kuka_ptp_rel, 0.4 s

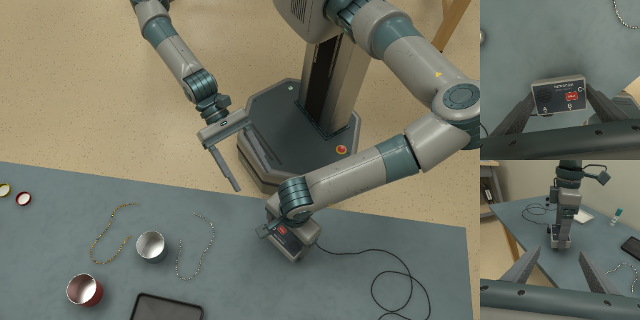R joints 85 -5 -92 87 -94 26 -1, 508 399 122, -4 88 -47, 100 4 0, 82. L joints -30 116 10 104 108 -63 31, 500 557 45, 0 0 -100, 22 -98 0, 100. Torso joints 633. Camera 751 792 1089, -22 -41 -88, -86 51 -2

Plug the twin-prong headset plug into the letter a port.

R: PTP_REL {A1 -0.05, A2 0.08, A3 0.03, A4 0.01, A5 0.11, A6 0.00, A7 -0.17}
L: PTP_REL {A1 3.40, A2 -2.84, A3 -4.43, A4 -6.41, A5 0.52, A6 -1.87, A7 6.85}
L: GRIP(89.5)
